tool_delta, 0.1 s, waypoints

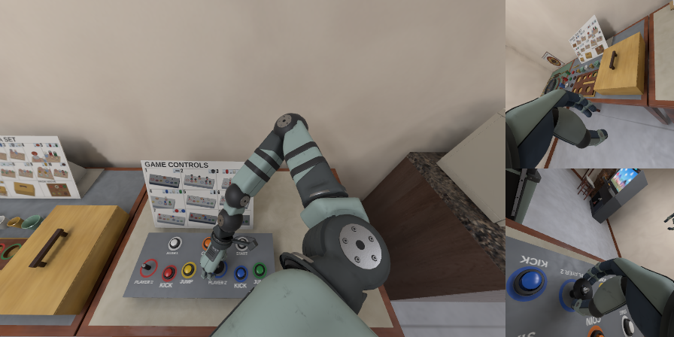R -112 621 116, 0 100 -1, -63 -1 -78, 36, tips 12 14 105, 20 62 105, 5 63 105, -8 35 49. L -536 405 -173, 0 100 0, 79 0 -62, 34, tips 13 -16 105, 20 -62 105, 5 -62 106, -8 -34 55. Base. Head -42 49. Camera 1518, 0 76 65, 100 0 0

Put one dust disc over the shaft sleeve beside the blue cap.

R500501520500500500486t501507499i499497499m500496499r500500501 L500500500t500501500i501501500m500500500r500500500 B500500500 E502500
